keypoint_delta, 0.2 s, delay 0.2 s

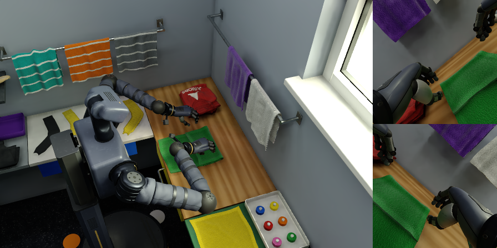R 92 1500 1236, 37 90 22, 78 -43 46, 30, tips 15 25 124, 21 69 126, 4 69 126, -13 70 122, -28 72 109. L 22 1500 1434, 43 90 7, -89 43 -13, 31, tips 15 -24 124, 21 -69 125, 4 -70 125, -12 -70 122, -28 -72 109. Base. Camera 2397, 0 73 69, 100 1 0

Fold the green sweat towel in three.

R500499500503498501496502497t500500500i500501500m500500500l500500500 L501500501497500499498501499t500500500i500499500m500500500r500501500l500500500 B500500500
